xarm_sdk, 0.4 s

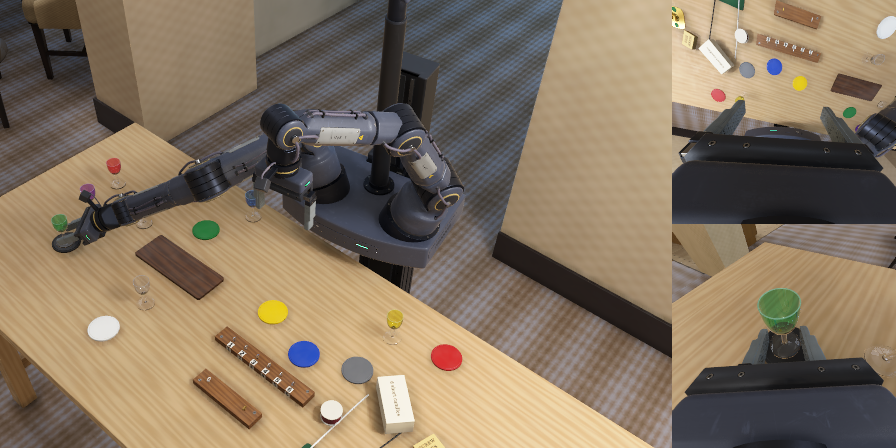R 530 -702 838, 39 -78 -50, -90 -45 0, 44. L 513 28 1277, 0 0 -100, 0 -100 0, 110. Base. Camera 1465 656 2346, -64 -34 -69, -50 86 4
right.set_servo_cartesian([529.7, -701.6, 837.7, 179.7, -60.3, -63.4])
right.set_gripper_position(344)
left.set_servo_cartesian([513.4, 28.2, 1276.8, -179.9, 0.1, 0.0])
left.set_gripper_position(850)
base.move(0.0, 0.0, 0.0)

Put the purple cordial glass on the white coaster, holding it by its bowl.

right.set_servo_cartesian([509.6, -660.0, 866.0, 179.7, -60.3, -63.3])
right.set_gripper_position(388)
left.set_servo_cartesian([513.4, 28.4, 1276.8, -180.0, 0.1, 0.0])
base.move(0.2, -0.3, 0.0)
